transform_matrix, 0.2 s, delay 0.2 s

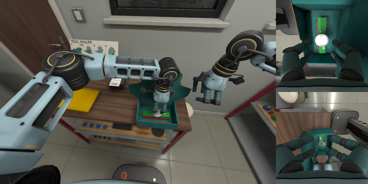R 419 -225 953, -3 11 -99, -100 1 3, 34, tips 19 -25 109, 19 25 110, -19 25 109, -19 -25 110. L 419 -66 863, 0 0 -100, 100 1 0, 49, tips 19 33 131, 19 -32 131, -19 -33 131, -19 33 131. Base. Head 6 49. Camera 131 6 1289, 66 7 -75, 10 -99 0
right matrix: -0.012 -0.999 -0.030 0.419 -0.994 0.008 0.105 -0.225 -0.105 0.031 -0.994 0.953; gripper: 0.034; thumb: 0.019 -0.025 0.109; index: 0.019 0.025 0.110; middle: -0.019 0.025 0.109; ring: -0.019 -0.025 0.110
left matrix: -0.006 1.000 0.001 0.419 1.000 0.006 0.003 -0.066 0.003 0.001 -1.000 0.863; gripper: 0.049; thumb: 0.019 0.033 0.131; index: 0.019 -0.032 0.131; middle: -0.019 -0.033 0.131; ring: -0.019 0.033 0.131
base: 0.000 0.000 0.000
head: 0.101 0.849

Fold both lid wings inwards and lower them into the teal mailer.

right matrix: -0.012 -0.999 -0.032 0.420 -0.995 0.008 0.103 -0.224 -0.103 0.033 -0.994 0.952; gripper: 0.033; thumb: 0.019 -0.025 0.110; middle: -0.019 0.025 0.110
left matrix: -0.006 1.000 0.000 0.420 1.000 0.006 0.003 -0.064 0.003 0.000 -1.000 0.863; thumb: 0.019 0.034 0.131; index: 0.019 -0.033 0.131; middle: -0.019 -0.032 0.131; ring: -0.019 0.032 0.131
base: -0.007 -0.006 0.000
